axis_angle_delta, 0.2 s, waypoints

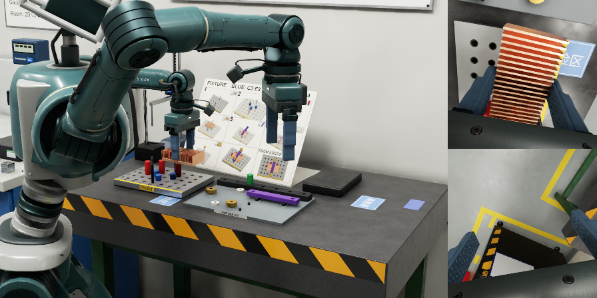R 411 -304 322, 0 0 -100, 0 100 0, 110. L 314 391 115, 0 -1 -100, -69 -72 0, 58. Base. Camera 88 -1490 659, 17 95 -27, 98 -18 0

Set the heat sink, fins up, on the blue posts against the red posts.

right position: 0.0 0.0 0.0; rotation: -0.36 -0.93 -0.02 0.1
left position: -3.3 3.8 0.3; rotation: -0.02 0.01 1.00 2.5; gripper: 4.8
base: 0.0 0.0 0.0
